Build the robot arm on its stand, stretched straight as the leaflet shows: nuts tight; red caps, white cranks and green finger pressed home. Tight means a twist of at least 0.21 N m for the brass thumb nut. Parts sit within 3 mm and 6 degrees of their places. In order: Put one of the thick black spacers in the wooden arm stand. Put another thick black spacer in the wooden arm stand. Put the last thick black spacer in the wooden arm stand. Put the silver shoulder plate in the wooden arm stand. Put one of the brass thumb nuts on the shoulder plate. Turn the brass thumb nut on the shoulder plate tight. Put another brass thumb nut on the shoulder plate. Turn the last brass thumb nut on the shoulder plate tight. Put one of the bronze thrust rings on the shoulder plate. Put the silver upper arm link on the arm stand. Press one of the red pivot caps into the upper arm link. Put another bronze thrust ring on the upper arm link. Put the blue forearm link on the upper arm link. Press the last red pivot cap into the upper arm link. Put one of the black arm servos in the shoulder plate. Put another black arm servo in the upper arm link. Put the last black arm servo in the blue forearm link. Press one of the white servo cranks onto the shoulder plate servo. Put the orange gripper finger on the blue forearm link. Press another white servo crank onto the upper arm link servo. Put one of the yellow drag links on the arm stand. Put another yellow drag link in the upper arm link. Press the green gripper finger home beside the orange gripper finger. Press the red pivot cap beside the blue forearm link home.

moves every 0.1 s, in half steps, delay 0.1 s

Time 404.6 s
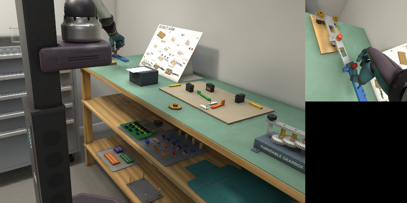C521 R450584683511599499528498596015t517526607i517568608m507543574r490541563l479539557e418478590

R520402480500504502500r500500502l500500502e504440465
R549412458502510502500r500500502e518432464
R581442434502516502500e532436466
R603468417502518502500e545444471
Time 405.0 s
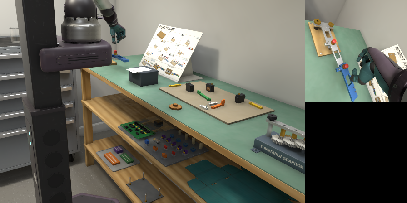C521 R453571681510600500530497595015t517526607i517568608m507543574r490540566l479539559e418469585

R612486410500520502500
R614494408500520502500
R614498408502522502500
R616498406502522502500
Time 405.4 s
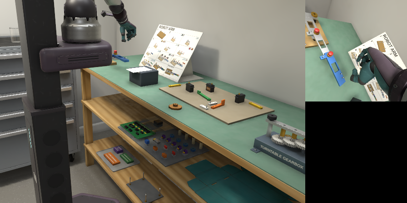C521 R470567668509600500540497592015t517526607i517568608m507543574r490540566l479539560e427460580

R614498406502522502500
R616498406500522502500
R614498406500520502500
R616498406502520502500
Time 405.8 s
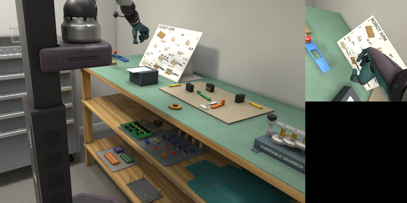C521 R489567653507600500551496586015t517526607i517568608m507543574r490540566l479539560e438454576

R616498406502520502500
R616498406502522502500
R616498406500522502500
R616498406500522502500
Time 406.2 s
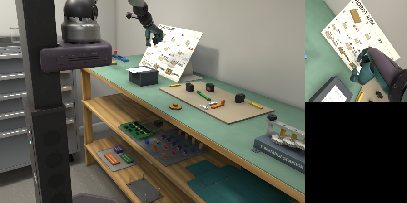C521 R508567638506600500561496579015t517526607i517568608m507543574r490540566l479539560e453450570

R616498406500522502500
R616498406502522502500
R616498406502522502500
R616498406502520502500
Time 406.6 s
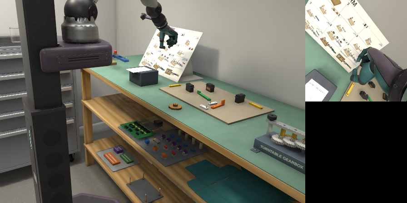C521 R527567623505600499570497571015t517526607i517568608m507543574r490540566l479539560e466448563

R616498406500520502500
R616498406500522502500
R614498406500522502500
R614498408502522502500
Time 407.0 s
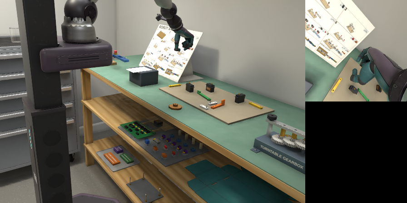C521 R546567609504600499578497562015t517526607i517568608m507543574r490540566l479539560e478449554

R616500406502522502500
R616506406502522502500
R607524413500520502500
R592556423500516502500
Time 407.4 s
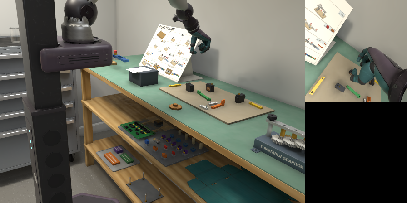C521 R565567594502600500585498552015t517526607i517568608m507543574r490540566l479539560e489452547

R568590444500512502500
R542618463
R518624482
R505612491500502500500
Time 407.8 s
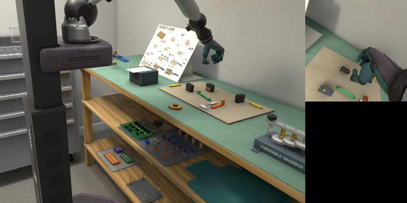C521 R577579584501600500589500545015t517526607i517568608m507543574r490540566l479539560e501462543

R500582496
R500546498
hold
hold
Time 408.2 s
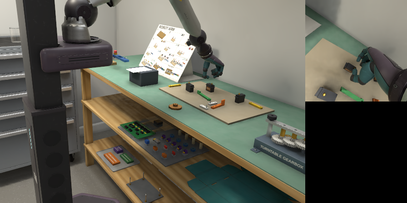C521 R578595583500600499589500545015t517526607i517568608m507543574r490540566l479539560e509472544

R498500498
hold
R498500498
hold
R498500500
R496500500
hold
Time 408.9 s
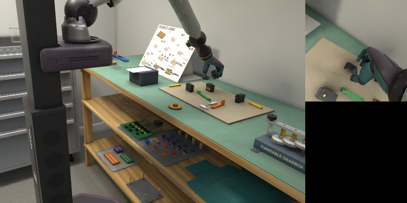C521 R578596583500600500590500545015t517526607i517568608m507543574r490540566l479539560e509472544

hold
hold
R500514498500502500500
R502530498
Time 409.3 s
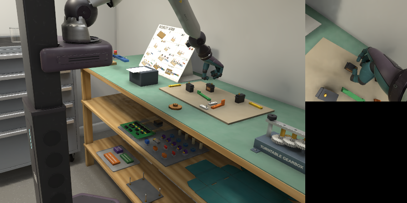C521 R578596583500600500590500545015t517526607i517568608m507543574r490540566l479539560e509472544

R502542500500504500500
R502540500
R500528500
hold
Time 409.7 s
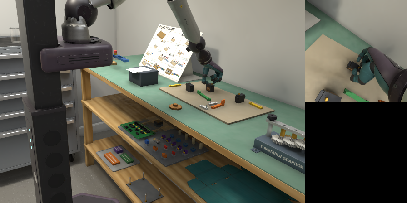C521 R579602583500600500590500543015t517526607i517568608m507543574r490540566l479539560e511477546

hold
hold
hold
Rt501505500i501495500
hold
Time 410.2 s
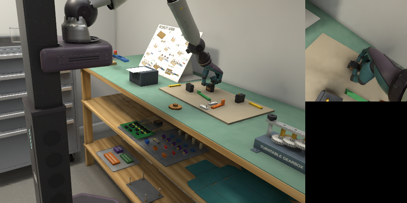C521 R578603583500600500590500543014t517526607i517568608m507543574r490540566l479539560e511478546

Rt500504500i500495500
Rt500502500i501495500
Rt499497500i500499500
Rt500500498i501497498m500500499r500500499l500500499
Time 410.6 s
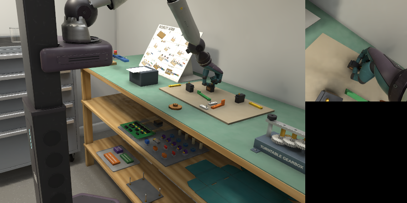C521 R579603583500600500590500543008t518530607i518562608m507543574r490540566l479539560e511478546

Rt500504497i500495497m500500497r500500497l501500497
Rt501507497i501493496
Ri501494497m500500497r500500497l501501497
Rt500507498i501492497m500500497r500500497l501500497
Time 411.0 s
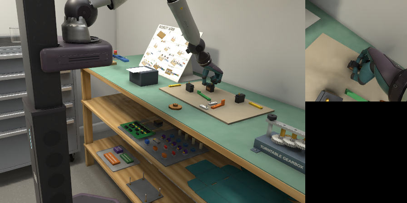C521 R578603583500600500590500543007t518530606i518561607m507543572r490540563l479539557e511478546

Rm500500497l500500498
Rm500500497r500500497l500500498
Ri502491496m500500497r500500497l500500498
hold
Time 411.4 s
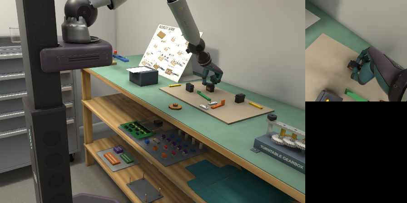C521 R578603583500600500590500543007t518531606i518562608m507543568r491540560l479539554e511478546

Rm500500497r499501497l500501498
R500490498
R500474498
R500444498m500501498r500501499l500501499
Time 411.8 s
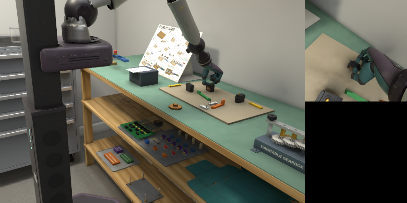C521 R579603583500600499590500543007t518531607i519561608m507543565r490541557l479540552e511478546

R498408498
R496378500
R492360503m500501499r500502499l500501500
R476364515500498502500
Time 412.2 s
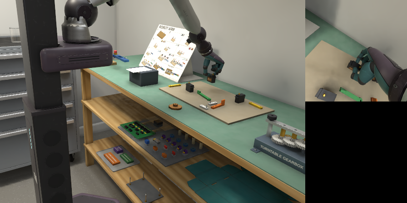C521 R578588583501600500590500543007t518531607i519561608m507544563r490542556l478541551e506469545

R450376534
R422406556500496500500
R400440572500496500500
R387468580500496500500
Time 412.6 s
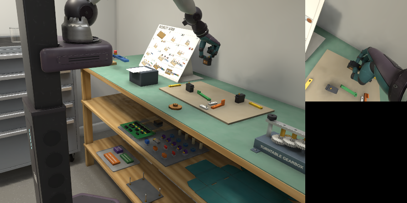C521 R570570590500600500590500544007t518531607i519561608m507545562r490543556l478542551e493456547

R381486585500496500500
R379494585500496500500
R377498587500496500500
R377498587500496500500
